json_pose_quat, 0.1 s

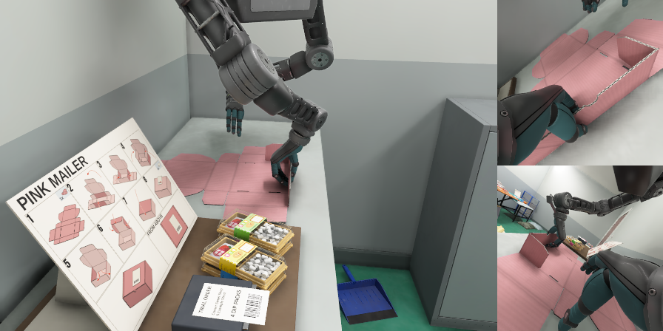R 216 -165 888, -26 31 -92, -59 70 40, 96, tips 21 -10 124, 21 106 124, 4 107 125, -13 110 120. L -87 -73 825, -21 -12 -97, -83 -51 24, 0, tips 16 -39 123, 21 -52 124, 4 -53 124, -13 -51 122. Base. Camera -717 851 1358, 60 -69 -40, -75 -66 1
{"right": {"position": [0.216, -0.165, 0.888], "rotation": [0.070, 0.337, -0.919, -0.194], "gripper": 0.096, "thumb": [0.021, -0.010, 0.124], "index": [0.021, 0.106, 0.124], "middle": [0.004, 0.107, 0.125], "ring": [-0.013, 0.110, 0.120]}, "left": {"position": [-0.087, -0.073, 0.825], "rotation": [0.105, 0.867, -0.484, -0.062], "gripper": 0.000, "thumb": [0.016, -0.039, 0.123], "index": [0.021, -0.052, 0.124], "middle": [0.004, -0.053, 0.124], "ring": [-0.013, -0.051, 0.122]}, "base": [0.000, 0.000, 0.000]}

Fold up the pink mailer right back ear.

{"right": {"thumb": [0.016, -0.013, 0.123], "ring": [-0.013, 0.106, 0.121]}, "left": {"rotation": [0.105, 0.867, -0.483, -0.063], "thumb": [0.019, -0.058, 0.115], "index": [0.020, -0.040, 0.118], "middle": [0.005, -0.051, 0.124], "ring": [-0.012, -0.050, 0.122]}}
